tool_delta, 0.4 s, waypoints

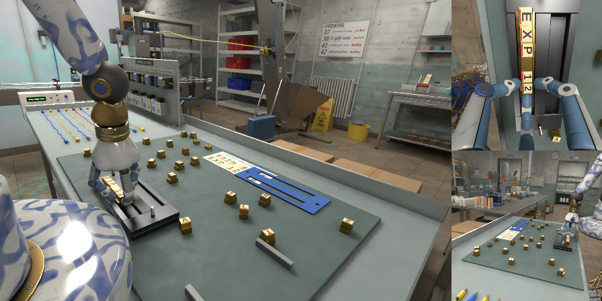R -220 296 471, -6 99 14, 98 3 19, 24, tips 0 -20 146, 19 11 146, -15 9 145. Base. Camera 346, 2 35 94, 100 -4 0

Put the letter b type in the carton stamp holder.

R506503474500500501507t500497500i502500500m495503501 B500500500
